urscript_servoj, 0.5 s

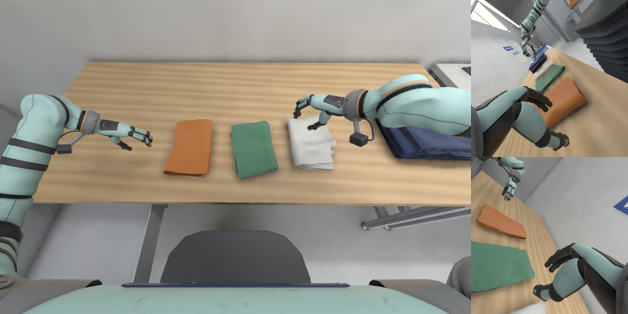R joints 63 88 -61 129 78 -34 32, 454 -189 990, 18 18 -97, 68 69 25, 35, tips 13 15 104, 18 63 105, 4 63 105. L joints 20 53 0 98 131 -103 -30, 433 306 899, 2 -19 -98, -16 97 -19, 54, tips 12 -6 105, 18 -73 105, 3 -73 105. Torso joints 243. Base. Head 0 53. Camera 130 0 1352, 50 0 -87, 0 -100 0
servoj([1.0969, 1.5441, -1.0732, 2.2576, 1.3695, -0.5922, 0.5651]) # right
rq_move(143) # right
set_thumb([0.013, 0.015, 0.104]) # right
set_index([0.018, 0.063, 0.105]) # right
set_middle([0.004, 0.063, 0.105]) # right
servoj([0.3571, 0.9301, -0.0082, 1.7095, 2.2890, -1.8063, -0.5242]) # left
rq_move(83) # left
set_thumb([0.012, -0.006, 0.105]) # left
set_index([0.018, -0.073, 0.105]) # left
set_middle([0.003, -0.073, 0.105]) # left
set_torso([0.243])
set_base([0.000, 0.000, 0.0000])
set_head([0.0004, 0.9197])

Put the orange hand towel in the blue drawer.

servoj([1.0969, 1.5465, -1.0721, 2.2608, 1.3686, -0.5914, 0.5667]) # right
rq_move(144) # right
set_thumb([0.013, 0.015, 0.105]) # right
servoj([0.5713, 0.7435, -0.1672, 1.5264, 2.2479, -1.8632, -0.6045]) # left
set_base([0.000, 0.000, -0.0002])
